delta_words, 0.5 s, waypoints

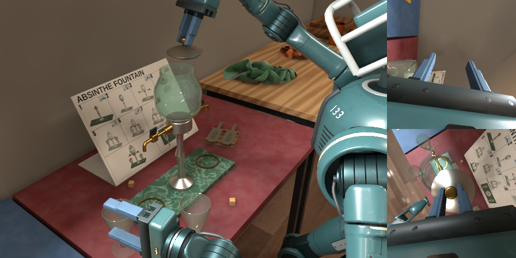R -26 268 910, -35 90 -26, -61 0 79, 22. L -151 470 475, -88 -1 47, 1 -100 0, 62. Base. Camera 709, -1 51 86, 100 1 0

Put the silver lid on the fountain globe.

R left 17 down 10 near 55 tipaway 0 close 21 L right 0 tipaway 0 B500500500
